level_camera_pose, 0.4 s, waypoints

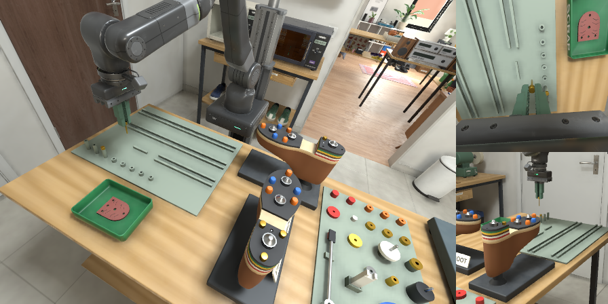R -247 374 505, 0 100 0, -42 0 -91, 9. Base. Camera 541, 10 66 74, 99 -15 0
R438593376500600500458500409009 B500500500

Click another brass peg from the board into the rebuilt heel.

R475583372500600500458500409000
